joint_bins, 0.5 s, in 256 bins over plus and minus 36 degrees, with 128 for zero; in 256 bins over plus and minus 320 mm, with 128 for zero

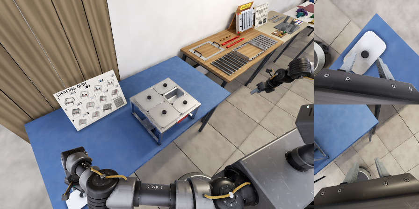R joints 141 67 -125 130 -82 5 -22, 436 -439 303, 30 -5 -95, -17 -98 0, 48. L joints 93 66 -128 53 -71 7 32, 374 770 74, -21 22 -95, 73 69 0, 60. Torso joints 740. Base. Camera 119 509 987, 54 -31 -78, -42 -90 7

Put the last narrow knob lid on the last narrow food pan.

128 128 128 129 128 128 129 111 126 129 128 124 129 131 126 138 128 128 128 128
